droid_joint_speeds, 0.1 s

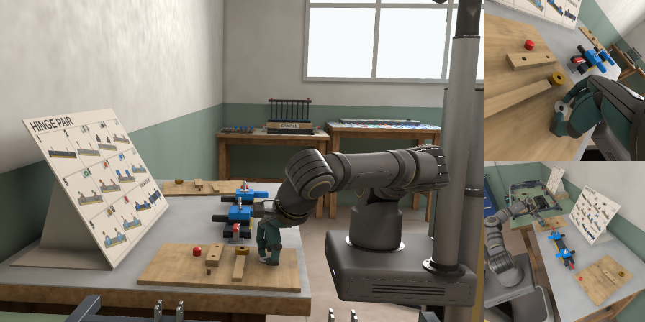R joints 76 -70 95 71 32 95 103, 341 358 6, 10 4 -99, 35 -94 0, 12, tips 14 21 91, 15 53 92, 5 37 62. Torso joints 402. Base. Camera 336 1143 327, 7 -98 -17, -100 -7 2

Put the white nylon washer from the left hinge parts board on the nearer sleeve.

[0.01, 0.04, -0.03, -0.03, -0.03, 0.04, -0.02, 0.91, 0.000, 0.000, 0.000, 0.000, 0.000, 0.000, 0.000, 0.000, 0.000, 0.000, 0.000, 0.000, 0.00]
